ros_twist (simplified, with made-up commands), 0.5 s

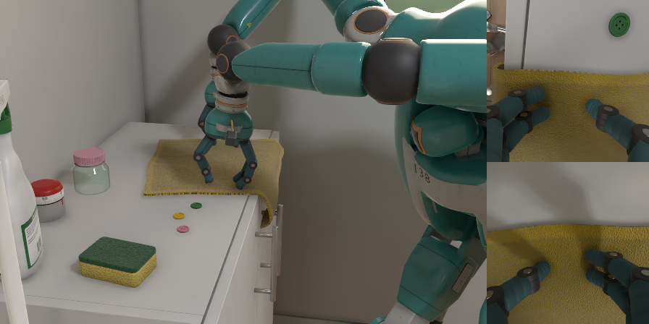R 238 -532 19, -1 -1 -100, -82 57 1, 38, tips 0 -28 146, 12 27 147, -12 27 147. L 374 -331 24, 4 -13 -99, 82 -57 10, 41, tips 0 28 146, 12 -33 147, -12 -27 146. Camera 895 457 429, -54 -75 -37, -81 58 1

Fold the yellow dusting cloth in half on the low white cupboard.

right_twist: {linear: {x: 0.014, y: 0.028, z: -0.001}, angular: {x: 0.01, y: 0.00, z: 0.07}}
right_gripper: {position: 0.041}
right_thumb: {thumb_x: 0.000, thumb_y: 0.000, thumb_z: 0.000}
right_index: {index_x: 0.000, index_y: 0.000, index_z: 0.000}
right_middle: {middle_x: 0.000, middle_y: 0.000, middle_z: 0.000}
left_twist: {linear: {x: 0.001, y: 0.035, z: -0.002}, angular: {x: 0.14, y: 0.09, z: 0.06}}
left_gripper: {position: 0.041}
left_thumb: {thumb_x: 0.000, thumb_y: -0.003, thumb_z: -0.002}
left_index: {index_x: 0.000, index_y: 0.007, index_z: -0.004}
left_middle: {middle_x: 0.000, middle_y: 0.000, middle_z: 0.000}
